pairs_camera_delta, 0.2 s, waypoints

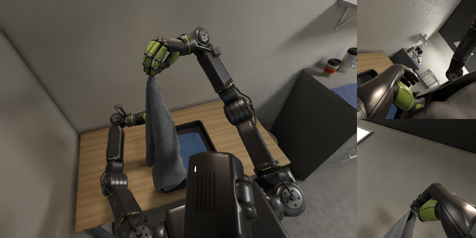R -75 -136 547, -57 82 -2, -38 -29 -88, 0, tips 14 43 124, 22 50 125, 5 50 126, -12 47 122, -27 48 109. L -72 9 876, 82 39 -41, -56 64 -52, 42, tips 15 -18 124, 21 -75 125, 4 -75 126, -12 -76 122, -28 -78 109. Base. Camera 1029, -4 -66 -75

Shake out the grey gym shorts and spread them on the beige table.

R: position x=+0 y=+0 z=-1 rotation rx=+0.0 ry=-0.1 rz=+0.0 thumb thumb_x=+7 thumb_y=+41 thumb_z=-26 index index_x=-4 index_y=-26 index_z=-15 middle middle_x=+0 middle_y=-12 middle_z=-7 ring ring_x=+0 ring_y=+1 ring_z=+0 little little_x=+0 little_y=+0 little_z=+0 | L: position x=+0 y=+0 z=+0 grip=+1 thumb thumb_x=+0 thumb_y=+0 thumb_z=+0 index index_x=+0 index_y=+0 index_z=+0 middle middle_x=+0 middle_y=+0 middle_z=+0 ring ring_x=+0 ring_y=+0 ring_z=+0 little little_x=+0 little_y=+0 little_z=+0
